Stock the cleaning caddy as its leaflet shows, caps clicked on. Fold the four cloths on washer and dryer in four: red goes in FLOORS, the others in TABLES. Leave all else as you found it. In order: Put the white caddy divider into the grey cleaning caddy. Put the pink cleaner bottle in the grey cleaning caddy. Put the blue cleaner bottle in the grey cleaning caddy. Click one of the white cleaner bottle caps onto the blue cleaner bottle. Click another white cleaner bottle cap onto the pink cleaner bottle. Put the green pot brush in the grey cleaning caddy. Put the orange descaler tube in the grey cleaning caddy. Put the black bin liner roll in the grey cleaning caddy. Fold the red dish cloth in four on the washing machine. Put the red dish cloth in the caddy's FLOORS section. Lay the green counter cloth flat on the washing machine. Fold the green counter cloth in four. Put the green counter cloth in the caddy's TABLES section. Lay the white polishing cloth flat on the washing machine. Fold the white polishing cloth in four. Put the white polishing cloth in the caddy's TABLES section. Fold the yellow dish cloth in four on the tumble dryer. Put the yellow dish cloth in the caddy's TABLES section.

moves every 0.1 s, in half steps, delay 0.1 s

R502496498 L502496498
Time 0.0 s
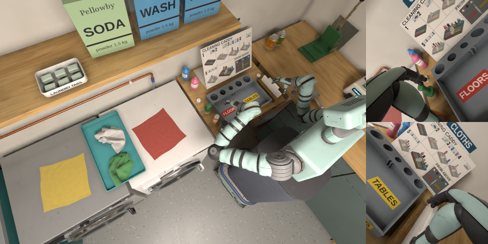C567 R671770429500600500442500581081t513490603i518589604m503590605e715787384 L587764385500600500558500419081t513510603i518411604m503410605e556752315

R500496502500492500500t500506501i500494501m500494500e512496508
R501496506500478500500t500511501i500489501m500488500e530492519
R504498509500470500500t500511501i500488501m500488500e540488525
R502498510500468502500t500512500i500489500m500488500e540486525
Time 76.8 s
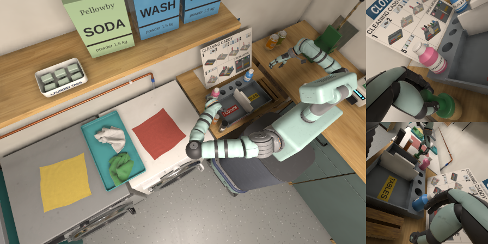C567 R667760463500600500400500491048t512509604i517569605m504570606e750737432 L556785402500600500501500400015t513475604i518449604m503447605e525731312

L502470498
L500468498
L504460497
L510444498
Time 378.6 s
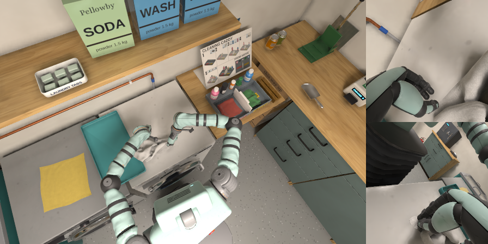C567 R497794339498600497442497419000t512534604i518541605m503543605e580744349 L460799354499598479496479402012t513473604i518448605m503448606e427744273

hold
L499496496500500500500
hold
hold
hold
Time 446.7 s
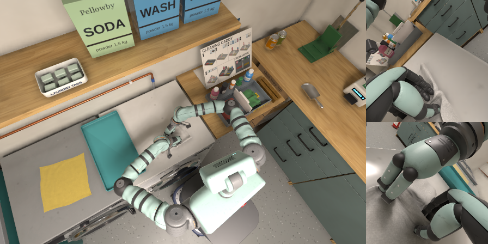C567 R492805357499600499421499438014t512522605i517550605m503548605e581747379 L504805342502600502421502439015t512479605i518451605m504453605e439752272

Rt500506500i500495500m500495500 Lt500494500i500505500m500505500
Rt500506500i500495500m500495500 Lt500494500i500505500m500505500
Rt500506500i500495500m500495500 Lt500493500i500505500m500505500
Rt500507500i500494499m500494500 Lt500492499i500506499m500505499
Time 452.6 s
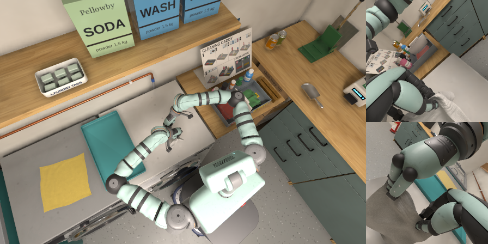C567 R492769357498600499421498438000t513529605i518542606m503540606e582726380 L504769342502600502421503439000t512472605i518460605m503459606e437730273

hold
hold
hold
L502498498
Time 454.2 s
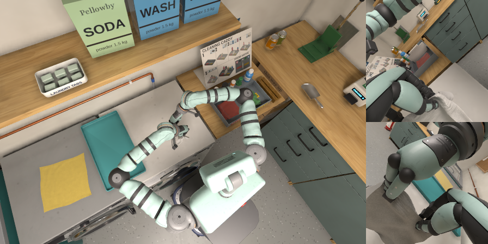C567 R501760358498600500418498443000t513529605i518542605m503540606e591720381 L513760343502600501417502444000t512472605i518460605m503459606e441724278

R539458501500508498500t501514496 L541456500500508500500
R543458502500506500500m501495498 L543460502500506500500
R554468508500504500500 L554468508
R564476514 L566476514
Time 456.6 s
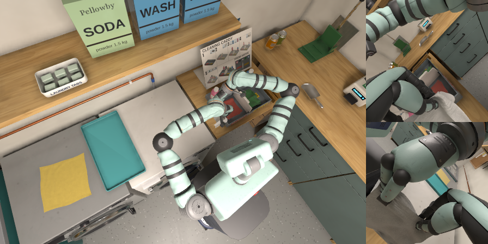C567 R560744382499600500415499448000t513530605i517542606m503539606e648712384 L572744367502600501415502448000t512472605i518460605m503459606e488709314

B500438500
B500435500
B500432501
B500431501
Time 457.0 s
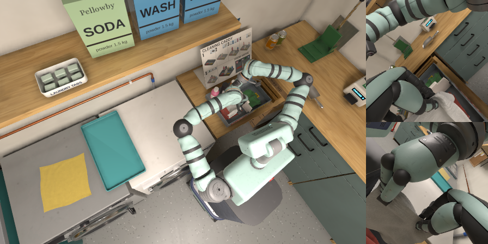C567 R582744399498600499415498448000t513530605i517542606m503539606e670712401 L595744384502600501415502448000t512472605i518460605m503459606e510709331

B500431500
B500432500
B500435500
R497496494 L497496494 B500438500
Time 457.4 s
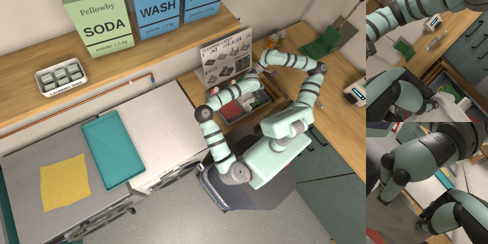C567 R607744418498600499415498448000t513530605i517542606m503539606e694712419 L620744402502600501415502448000t512472605i518460605m503459606e534709349

B500442500
B500447500
B500453500
B500459500
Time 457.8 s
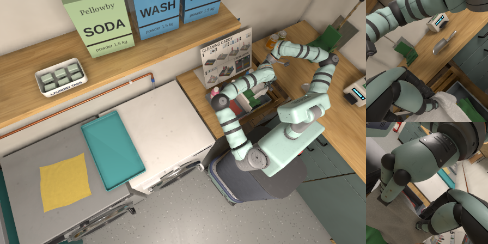C567 R627744433498600499415498448000t513530605i517542605m503539606e714712435 L640744417502600501415502448000t512472605i518460605m503459606e555709364

B500466500
B500474500
B500483500
B500491500
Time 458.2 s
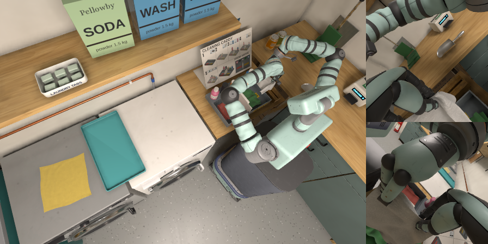C567 R638744441498600499415498448000t513530605i517542605m503539606e727712444 L651744426502600501415502448000t512472605i518460605m503459606e567709373

hold
hold
hold
hold
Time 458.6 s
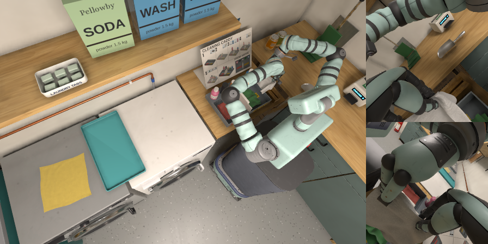C567 R638744441499600500415499448000t513530605i517542605m503539606e729712445 L651744426502600501415502448000t512472605i518460605m503459606e569709375

hold
hold
hold
hold
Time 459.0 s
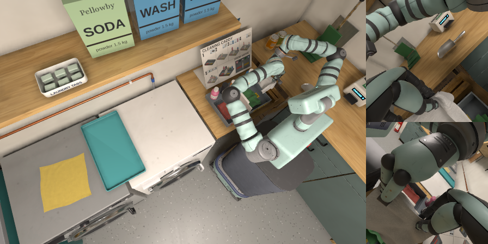C567 R639744442498600499415498448000t513530605i517542605m503539606e729712445 L652744426502600501415502448000t512472605i518460605m503459606e569709375

hold
hold
hold
hold
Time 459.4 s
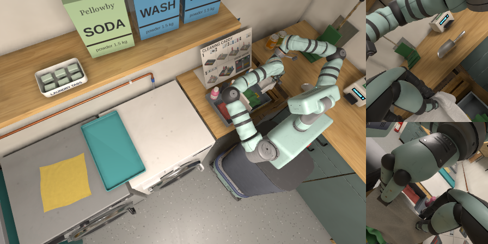C567 R639744441498600499415498448000t513530605i517542605m503539606e729712445 L651744426502600501415502448000t512472605i518460605m503459606e569709375

hold
R518510509 L518510507
R534522520 L534522518
R543524524 L545526524
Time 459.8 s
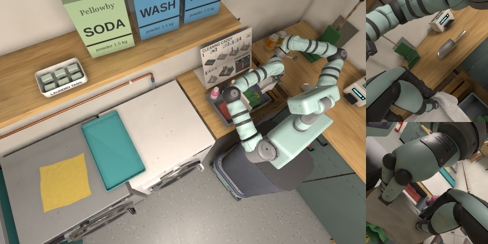C567 R641746443498600500415498448000t513530605i517542605m503539606e731712445 L654746428502600501415502448000t512472605i518460605m503459606e571710376

R543524524 L545526524
R541526523 L543526522
R537526521 L541526521
R537524521 L539526521
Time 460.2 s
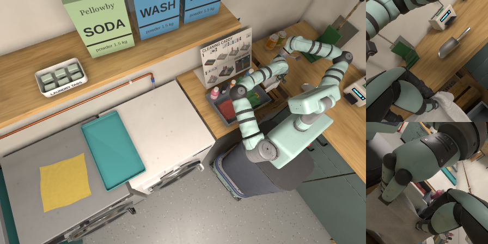C567 R651753449498600499415498448000t513530605i517542605m503539606e738713440 L663752434502600501415502448000t512472605i518460605m503459606e580714381

R539524523 L541526521
R541526523 L543526522
R539526521 L541526521
R523522512500498498500 L525524511e532512506
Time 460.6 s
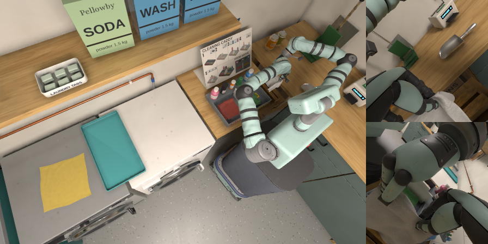C567 R660759455498600499415498448000t513530605i517542605m503539606e743713436 L672759439502600501415502448000t512472605i518460605m503459606e591718384

R506520501 L508522500e511506502
R497520496 L499520494e500504500
R495518497 L497518494e500502500
R497518496 L499518496e502506500
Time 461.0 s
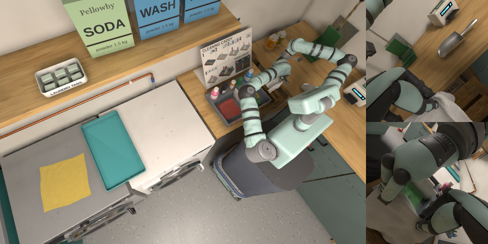C567 R662764456499600499415498447000t513530605i517542606m503539606e744714436 L674764440502600501415502448000t512472605i518460605m503459606e594720385

R499520496 L501520496e502512502
R499520496 L501520494e502508502
R497518496 L497520494e498508500
R490510492 L488512490e489500498
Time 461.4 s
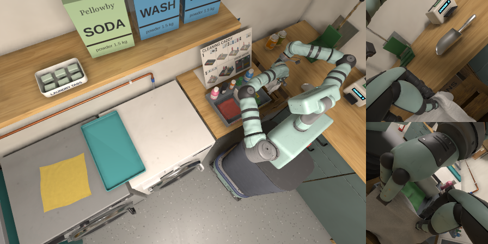C567 R662769456499600499415498447000t513530605i517542606m503539606e744715437 L674769440502600501415502448000t512472605i518460605m503459606e594721385

R481504485 L480506483
R477500484500500502500 L478500482
R478502484 L478502482500500502500
R478502484 L480502483498500502500
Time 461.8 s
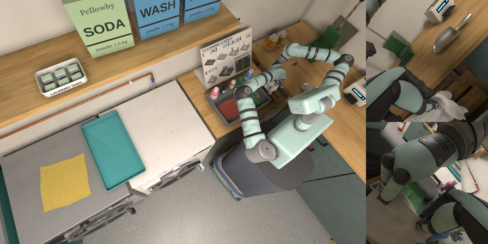C567 R658771453498600499415498447000t513530605i517542606m503539606e742716438 L670771438502600501415502448000t512472605i518460605m503459606e590720384

R478502484 L480502483
R478502484500500502500 L478502484
R478500484498500502500 L478502482
R478502484 L480504481498500502500
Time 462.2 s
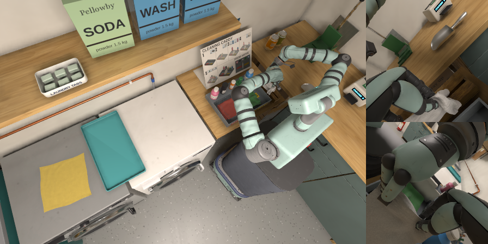C567 R653773450497600499415497447000t513530605i517542606m503539606e740718440 L665773435501600501415501448000t512472605i518460605m503459606e585720383

R481504485 L480504483
R481506487498500502500 L481506485498500502500
R481504485 L481506485498500502500
R481504485500502502500 L483506485498500502500
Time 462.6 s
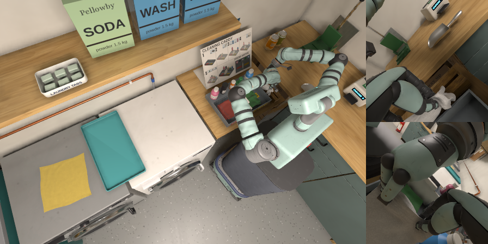C567 R649774447496600497415495447000t513530605i517542606m503539606e737720442 L661774432500600500415500447000t512472605i518460605m503459606e580719382

R481506485500500502500e487502509 L482504483498500502500
R481506485498500502500 L480504483
R481504487498500502500 L483504485498500502500
R488500490 L490502490
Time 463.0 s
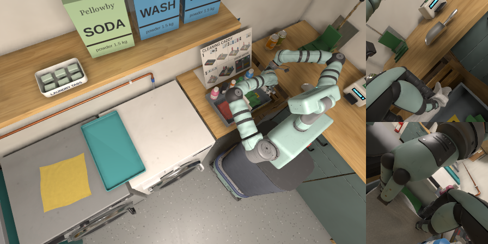C567 R644776445495600496415494448000t513530605i517542606m503539606e735721444 L657776429498600499415498447000t512472605i518460605m503459606e576719380

hold
hold
hold
R493502493500500502500 L492504491500500502500
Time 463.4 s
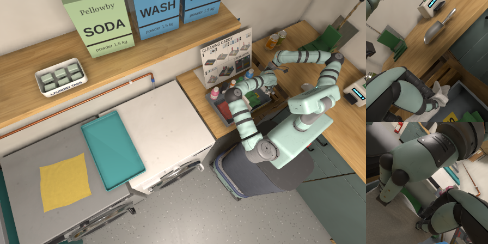C567 R644776444495600496415493447000t513530605i517542606m503539606e734721445 L656776429497600498415497448000t512472605i518460605m503459606e576719380

R485508487499500504500 L485508485498500502500
R482510483497500505500 L480510481496500503500
R482510483 L480510481497500505500
R482510483499500504500 L484510483
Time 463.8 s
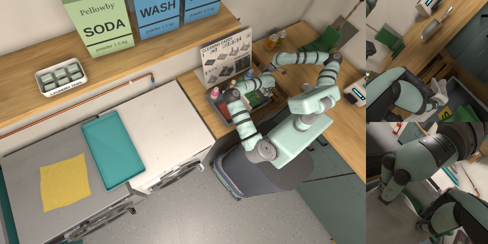C567 R640779442492600495415490448000t513530605i517542606m503539606e733723446 L653779426495600497415494448000t512472605i518460605m503459606e573719379

R482510483497500505500 L484510483499500504500
R482510483497500505500 L482510483497500505500
R483510485 L482510483497500505500
R483510485499500504500 L482510483
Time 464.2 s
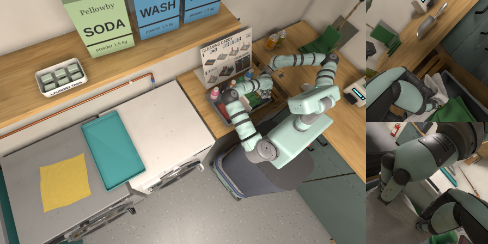C567 R637782438489599493416487448000t513530605i517542606m503539606e730726447 L649782423492600495415491448000t512472605i518460605m503459606e571719378

R480508483 L482510483499500504500
R483510485499500504500 L485512485497500505500
R485512487497500505500 L485514487497500505500
R486512489497500505500 L485514487497500505500
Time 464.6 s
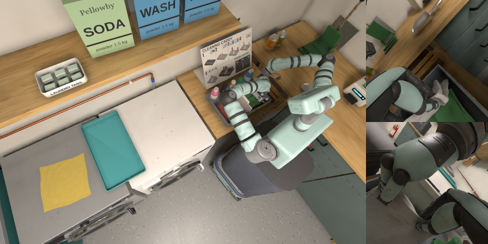C567 R633785436486599491416484448000t513530605i517542606m503539606e728728449 L645785420489599494415488448000t512472605i518460605m503459606e568719377

R486512489497500505500 L485512487497500505500
R486512489497500505500 L485512487497500505500
R486514489499500504500 L485514487497500505500
R483514487499500504500 L485514487497500505500
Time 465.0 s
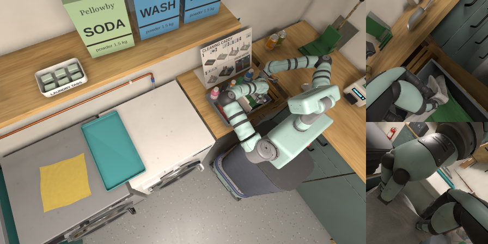C567 R630788434483598489417479449000t513530605i517542606m503539606e726732450 L642789418486599491416483448000t512472605i518460605m503459606e567720376

R483512487497500505500 L485514487497500505500
R486512489497500505500 L485514487497500505500
R486512489499500504500 L485514487499500504500
R485512487499500506500 L487514486499500504500
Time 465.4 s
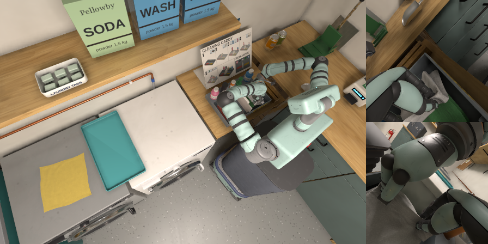C567 R626792431480597487418476449000t513530605i517542606m503539606e723736451 L638792416482598489417479449000t512472605i518460605m503459606e566721376

R486512489499500504500 L488512488497500505500
R491512494498500502500e489510504 L490510492e500500500
R497510496 L497510494
R499508496 L499508496
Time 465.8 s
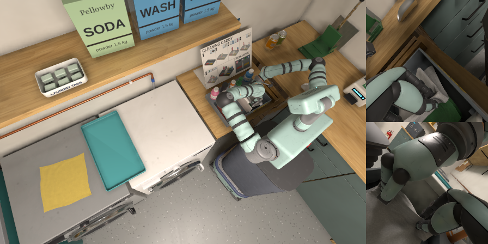C567 R624795430477596485418473449000t513530605i517543606m503539606e721739452 L636796414480597488417477449000t512472605i518460605m503459606e565721375

R499506496 L499506496
L499504496
hold
hold
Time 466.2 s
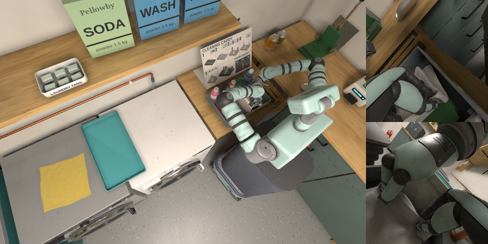C567 R624797430477596485418473449000t513530605i517542606m503539606e721740452 L636797414480597488417476449000t512472605i518460605m503459606e565722375

hold
Rt501512496i500492497m501497498 Lt502488497i499504499m500504498
Rt500505498i501500499m500505499 Lt501494498i500496500m500497499
Rt500497499i501511501m500511499 Lt501501499i500488501m500490499
Rt500494499i500513500m500514499 Lt501505499i500486501m501487499
Rt499492500i500511499m500512500 Lt501507500i500488500m501488500
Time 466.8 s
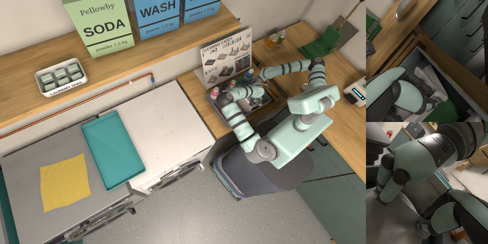C567 R624797430477596485418473449002t513530605i518545606m503544605e721740452 L636797414480597488417476449002t512470604i518456605m503456605e565722375

R499498496t500495500i500505499m500507500 Lt500505500i500494500m500493500
Rt500498500 Lt500502500m500498500
hold
hold
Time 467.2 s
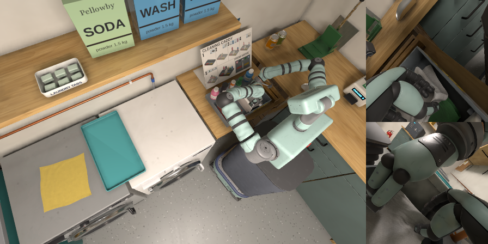C567 R624797430477596485418473449019t513524604i518555605m503555605e721740452 L636797414480597488417476449019t513476604i518445605m504445605e565722375

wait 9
R497496496 L499496496
hold
L499498496
L499498496
hold
L500496498
R500490498 L500490498
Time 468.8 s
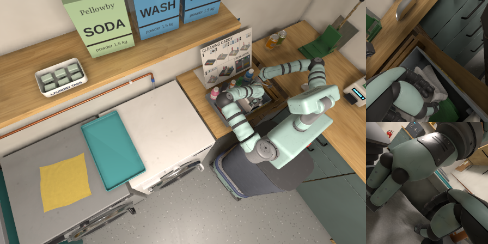C567 R623797429477596485418473449019t513524604i518555605m503555605e721740452 L636797414480597488417476449019t513477604i518445606m504445605e565722375

R500482498 L499482496
R499478496 L499478496
R499478496 L500478498
R500478498 L502480498
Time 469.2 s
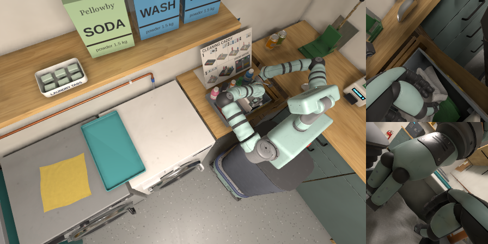C567 R623794429477596485418473449019t513524604i518555605m503555605e721739452 L635795414480597488417477449019t513477604i518445606m504445605e564720375

R500480498 L501480496
R499480496 L499478496
R499476496 L499476496
R499464496502500498500 L500464498502500498500
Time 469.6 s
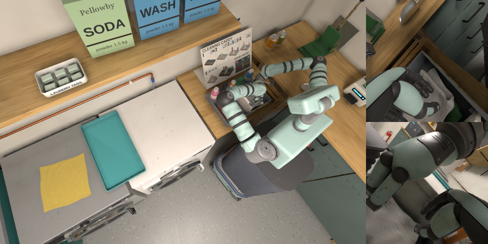C567 R623790430477596485418473449019t513524604i518555605m503555605e721736452 L636791414480597488417477449019t513477604i518445606m504445605e564718374

R499450496503500495500 L500450498503500495500
R499444496505500493500 L497446496505500493500
R499444496505500493500 L497444494505500493500
R499444496505500493500 L499444496505500493500
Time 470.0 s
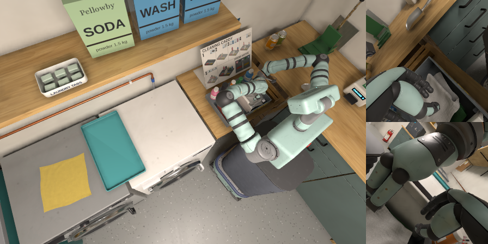C567 R623781430480597488417476449019t513524604i518555605m503555605e721730452 L636781414483598490416480449019t513477604i518445606m504445605e562713372

R499442496505500493500e492464500 L500444498505500493500
R497444496505500493500e492462500 L499446496505500493500
R497444496505500493500 L499446496505500493500
R497444496503500493500 L497444496502500491500
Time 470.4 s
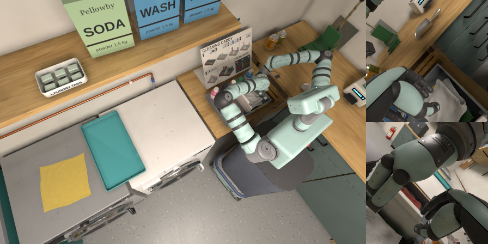C567 R623769429485599491416483448019t513524604i518555605m503555605e720722451 L636770414488599494415487448019t513477604i518445606m504445605e559709368

R499448496503500493500 L499448496503500493500
R499468496 L499468496
hold
R500496498
